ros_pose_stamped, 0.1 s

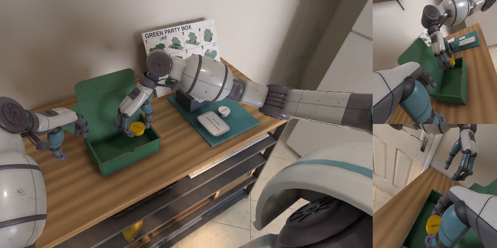R 644 163 982, -6 -2 -100, -1 100 -2, 45, tips 22 19 153, 30 84 154, 5 86 155. L 626 383 1048, 5 -7 -100, -57 81 -9, 71, tips 21 -12 153, 30 -104 154, 5 -104 154. Base. Camera 64 425 1650, 54 -46 -71, -57 -82 9
right_pose: {position: {x: 0.6443, y: 0.1634, z: 0.9818}, orientation: {x: 0.004, y: -0.999, z: 0.012, w: 0.031}}
right_gripper: {position: 0.0453}
right_thumb: {thumb_x: 0.0215, thumb_y: 0.0192, thumb_z: 0.1532}
right_index: {index_x: 0.0303, index_y: 0.0840, index_z: 0.1543}
right_middle: {middle_x: 0.0053, middle_y: 0.0859, middle_z: 0.1547}
left_pose: {position: {x: 0.6262, y: 0.3835, z: 1.0477}, orientation: {x: -0.302, y: 0.952, z: -0.043, w: 0.012}}
left_gripper: {position: 0.0714}
left_thumb: {thumb_x: 0.0213, thumb_y: -0.0121, thumb_z: 0.1532}
left_index: {index_x: 0.0295, index_y: -0.1044, index_z: 0.1543}
left_middle: {middle_x: 0.0054, middle_y: -0.1036, middle_z: 0.1543}
base: {forward: 0.0000, left: 0.0000, turn_left: 0.000}

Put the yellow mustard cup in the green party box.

right_pose: {position: {x: 0.6432, y: 0.1643, z: 0.9738}, orientation: {x: 0.004, y: -0.999, z: 0.012, w: 0.031}}
right_gripper: {position: 0.0306}
right_thumb: {thumb_x: 0.0222, thumb_y: 0.0305, thumb_z: 0.1518}
right_index: {index_x: 0.0301, index_y: 0.0768, index_z: 0.1525}
right_middle: {middle_x: 0.0055, middle_y: 0.0815, middle_z: 0.1535}
left_pose: {position: {x: 0.6263, y: 0.3839, z: 1.0474}, orientation: {x: -0.302, y: 0.952, z: -0.043, w: 0.012}}
left_gripper: {position: 0.0717}
left_thumb: {thumb_x: 0.0213, thumb_y: -0.0119, thumb_z: 0.1532}
left_index: {index_x: 0.0295, index_y: -0.1041, index_z: 0.1543}
left_middle: {middle_x: 0.0054, middle_y: -0.1038, middle_z: 0.1543}
base: {forward: -0.0001, left: 0.0001, turn_left: 0.000}
